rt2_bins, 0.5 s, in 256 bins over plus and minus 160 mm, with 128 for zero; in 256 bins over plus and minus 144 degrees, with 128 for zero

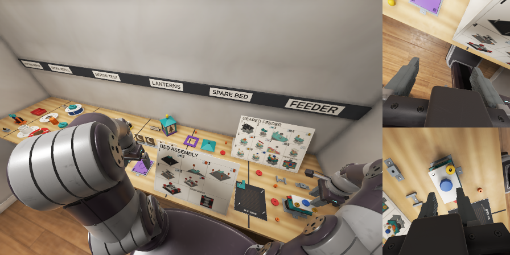R 375 -449 954, 0 -1 -100, -98 22 0, 36. L 236 348 1072, 1 1 -100, 21 -98 -1, 94. Base. Camera 20 24 1586, 69 22 -69, 30 -95 0

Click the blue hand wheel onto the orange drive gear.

0 128 129 153 128 128 128 157 128 128 128 128 128 128 0 128 128 128
